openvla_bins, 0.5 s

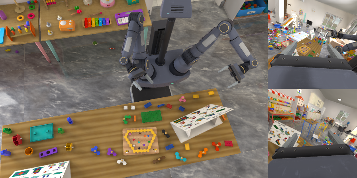R 81 -26 1434, 64 73 -23, -67 37 -65, 110. L 614 -69 1453, -87 47 -16, -48 -87 9, 110. Base. Camera 2579, 2 -41 -91

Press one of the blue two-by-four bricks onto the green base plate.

127 128 128 128 128 128 255 127 128 128 128 128 128 255 113 11 127
